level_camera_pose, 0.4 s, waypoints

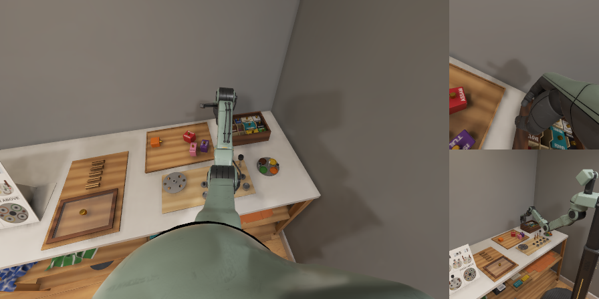R -38 648 728, -7 100 -1, -5 1 100, 14, tips 19 33 148, 20 80 150, 8 52 89, -13 48 79. Base. Head -19 52. Camera 786, 0 78 62, 100 0 0
R490662432493600499495501600014t500500500i500500500m500500500r500500500 B500500500 E500500

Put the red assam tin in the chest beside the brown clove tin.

R455667425500600499475500597013
